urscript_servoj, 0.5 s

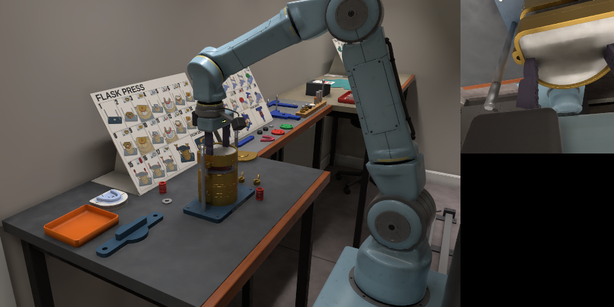R joints 6 14 14 104 -24 73 -11, 497 37 155, 0 0 -100, -1 -100 0, 65. Torso joints 423. Camera 4 786 483, 47 -81 -35, -86 -51 0
servoj([0.1097, 0.2523, 0.2378, 1.8220, -0.4198, 1.2693, -0.1949])
rq_move(24)
set_torso([0.423])

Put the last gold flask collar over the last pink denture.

servoj([0.1099, 0.2568, 0.2367, 1.8376, -0.4131, 1.2437, -0.1857])
rq_move(3)
